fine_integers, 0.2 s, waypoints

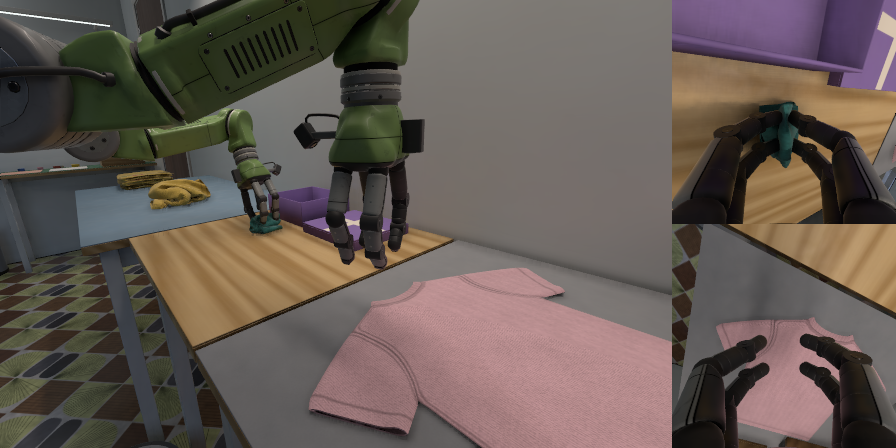R 458 -346 112, 0 0 -100, 86 52 0, 36, tips 18 -26 146, 18 26 147, -18 26 146, -18 -26 146. L 512 143 30, 8 -42 -90, 17 -89 43, 3, tips 19 11 146, 18 -9 145, -18 -10 146, -18 12 147. Base. Camera 242 -616 241, 51 81 -28, 84 -54 -4
45841,-34569,11157,-15446,-27353,-42,3581,1831,-2607,14610,1842,2574,14655,-1842,2613,14604,-1842,-2594,14632,51224,14267,3007,26870,2536,541,322,1879,1050,14630,1842,-872,14508,-1842,-969,14553,-1842,1193,14658,0,0,0

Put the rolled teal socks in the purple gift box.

45848,-34559,11157,-15462,-27360,-80,3559,1831,-2614,14608,1842,2503,14669,-1842,2620,14598,-1842,-2604,14627,51120,15176,2816,27937,2662,504,3419,1878,2592,14647,1842,-2574,14665,-1842,-2651,14682,-1842,2608,14670,-14,-28,6
